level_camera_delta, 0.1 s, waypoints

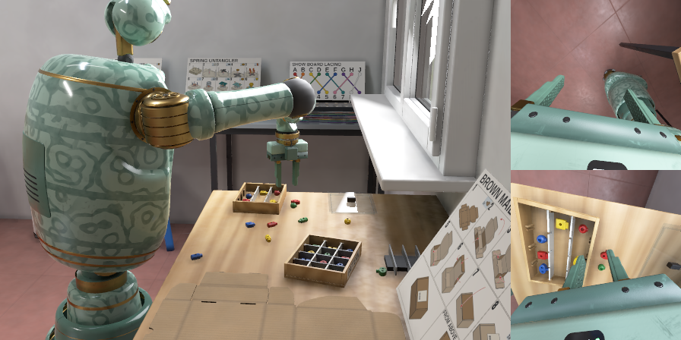R 87 511 1572, -1 100 0, 96 1 28, 39. L -340 442 1812, 0 100 0, 57 0 -82, 110. Base. Camera 574, 0 29 96, 100 1 0

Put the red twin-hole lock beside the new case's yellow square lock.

R517503486500534500500 L500500499 B500500500
